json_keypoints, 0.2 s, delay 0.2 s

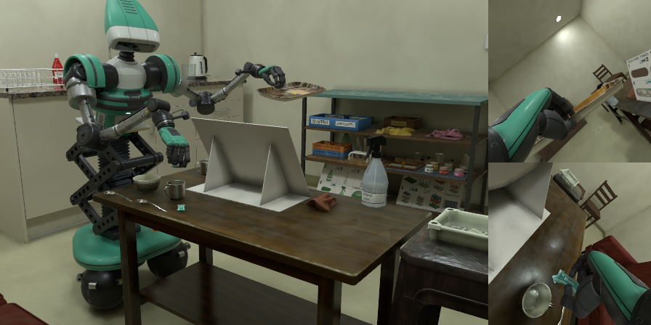R 682 -245 741, -3 -11 -99, 99 -10 -2, 7, tips 17 31 107, 18 61 107, 6 44 65, -10 42 58, -22 41 53. L 591 449 975, 67 -14 -73, -69 25 -68, 0, tips 15 -41 123, 21 -55 125, 3 -53 125, -12 -52 120, -26 -50 109. Base. Camera 1784 -1238 1092, -62 75 -22, 77 63 0
{"right": {"points": [685.6, -232.5, 860.1, 669.1, -243.8, 741.0, 695.8, -246.6, 740.6], "thumb": [17.3, 30.7, 107.1], "index": [18.0, 60.7, 107.4], "middle": [6.1, 44.3, 64.7], "ring": [-10.0, 42.2, 57.9], "little": [-22.0, 40.9, 52.6]}, "left": {"points": [510.3, 465.0, 1061.9, 584.3, 451.1, 967.9, 598.1, 446.2, 981.6], "thumb": [15.5, -41.2, 122.8], "index": [21.1, -55.0, 124.8], "middle": [3.2, -52.7, 125.1], "ring": [-12.4, -52.2, 119.6], "little": [-26.0, -50.3, 109.0]}, "base": [0.0, 0.0, 0.000]}

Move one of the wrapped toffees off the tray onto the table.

{"right": {"points": [729.8, -198.8, 808.7, 723.0, -216.5, 689.8, 742.8, -213.7, 689.9], "thumb": [17.4, 34.7, 104.5], "index": [18.5, 56.0, 105.7], "middle": [6.1, 45.1, 63.6], "ring": [-10.0, 42.9, 55.3], "little": [-21.9, 41.7, 51.8]}, "left": {"points": [509.6, 465.0, 1062.1, 584.0, 451.0, 968.5, 597.7, 446.1, 982.2], "thumb": [15.4, -64.2, 111.7], "index": [19.2, -35.0, 114.7], "middle": [3.9, -47.4, 122.2], "ring": [-11.5, -48.7, 117.9], "little": [-27.1, -50.4, 108.9]}}
